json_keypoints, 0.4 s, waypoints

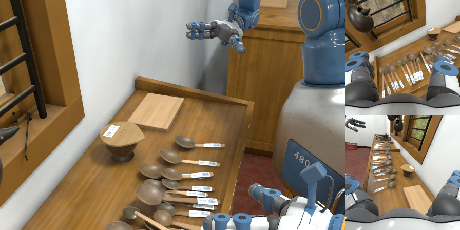R 146 -476 1044, 90 43 -8, 43 -89 12, 115, tips 0 -91 100, 15 90 104, -15 90 104. L 487 119 1060, 49 -85 -21, -86 -43 -27, 115, tips 0 72 116, 15 -71 117, -15 -71 117. Camera 731 376 1448, -39 -74 -55, -89 47 -1
{"right": {"points": [37.5, -526.9, 1053.7, 116.6, -415.8, 1035.9, 174.8, -536.1, 1051.7], "thumb": [0.0, -91.1, 100.5], "index": [15.3, 90.3, 103.5], "middle": [-15.3, 90.3, 103.5]}, "left": {"points": [428.9, 220.9, 1084.9, 429.4, 90.2, 1041.9, 545.4, 147.9, 1078.3], "thumb": [0.0, 72.0, 115.6], "index": [15.2, -70.7, 117.3], "middle": [-15.2, -70.7, 117.3]}}

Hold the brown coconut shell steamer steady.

{"right": {"points": [42.1, -525.9, 1055.3, 120.6, -414.4, 1036.9, 179.2, -535.0, 1049.1], "thumb": [0.0, -84.4, 107.2], "index": [15.3, 83.0, 109.2], "middle": [-15.3, 83.0, 109.2]}, "left": {"points": [428.5, 214.8, 1085.4, 427.9, 84.6, 1040.9, 544.8, 141.9, 1075.4]}}
